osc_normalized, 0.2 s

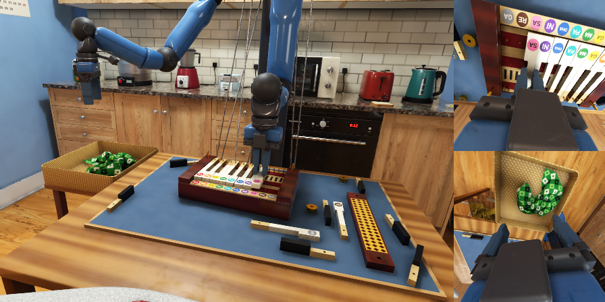R 622 -159 227, 0 0 -100, -50 -87 0, 94. L 353 413 92, -1 0 -100, 52 -85 0, 13. Base. Camera 886 913 401, -60 -73 -33, -78 63 3

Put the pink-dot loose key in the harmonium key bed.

[0.000, 0.000, 0.000, 0.000, 0.000, 0.000, -1.00, 0.002, 0.001, -0.027, 0.000, 0.000, 0.000, 0.84, 0.000, 0.000, 0.000]
